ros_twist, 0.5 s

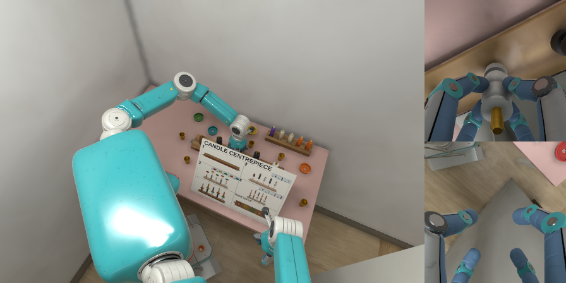R 336 -299 316, 0 1 -100, 55 -84 -1, 51, tips 0 -32 124, 33 0 123, 0 32 123, -32 0 123. L 506 170 95, 3 0 -100, 83 -56 2, 23, tips 0 19 123, 18 0 123, 0 -18 123, -19 0 122. Base. Camera 106 -351 1177, 24 48 -84, 89 -45 0

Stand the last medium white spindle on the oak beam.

right_twist: {linear: {x: 0.000, y: 0.000, z: 0.000}, angular: {x: 0.00, y: 0.00, z: 0.00}}
right_gripper: {position: 0.051}
right_thumb: {thumb_x: 0.000, thumb_y: 0.000, thumb_z: 0.000}
right_index: {index_x: 0.000, index_y: 0.000, index_z: 0.000}
right_middle: {middle_x: 0.000, middle_y: 0.000, middle_z: 0.000}
right_ring: {ring_x: 0.000, ring_y: 0.000, ring_z: 0.000}
left_twist: {linear: {x: 0.004, y: -0.001, z: -0.001}, angular: {x: 0.05, y: -0.01, z: -2.02}}
left_gripper: {position: 0.008}
left_thumb: {thumb_x: 0.000, thumb_y: 0.000, thumb_z: 0.000}
left_index: {index_x: 0.000, index_y: 0.000, index_z: -0.002}
left_middle: {middle_x: 0.000, middle_y: 0.000, middle_z: 0.000}
left_ring: {ring_x: -0.002, ring_y: 0.000, ring_z: 0.000}
cmd_vel: {linear: {x: 0.000, y: 0.000}, angular: {z: 0.000}}
